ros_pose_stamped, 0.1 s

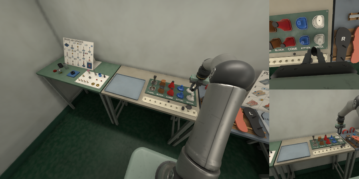R 640 -91 137, -1 0 -100, -1 -100 0, 20. Base. Camera 7 176 707, 63 22 -75, 33 -94 0
pose: {position: {x: 0.6399, y: -0.0912, z: 0.1368}, orientation: {x: -1.000, y: 0.004, z: 0.003, w: 0.001}}
gripper: {position: 0.0199}
base: {forward: 0.0000, left: 0.0000, turn_left: 0.000}

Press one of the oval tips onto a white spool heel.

pose: {position: {x: 0.6522, y: -0.1176, z: 0.1368}, orientation: {x: -1.000, y: 0.004, z: 0.001, w: 0.000}}
gripper: {position: 0.0000}
base: {forward: 0.0000, left: -0.0002, turn_left: 0.000}
